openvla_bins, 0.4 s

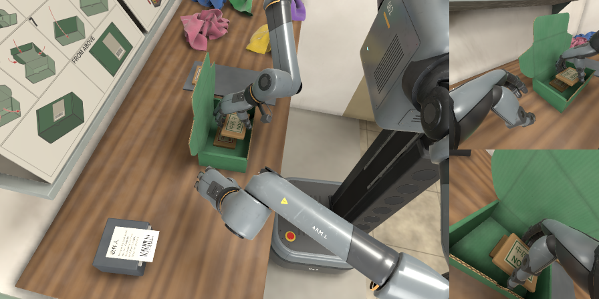R 22 -84 940, -1 48 88, -98 -16 8, 71, tips 17 -10 123, 26 78 125, 6 77 125, -15 76 122. L -1 84 753, 22 12 97, 86 45 -25, 47, tips 17 -15 124, 26 -79 125, 6 -78 124, -15 -79 121. Base. Camera 808, 2 -56 -83

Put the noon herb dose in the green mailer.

123 147 158 129 127 129 149 128 123 127 129 130 128 128 128 128 128 129 127 128 128 128 128 128 128 125 128 128 128 128 128 128 128 128 128 128 128 128 128 128 128
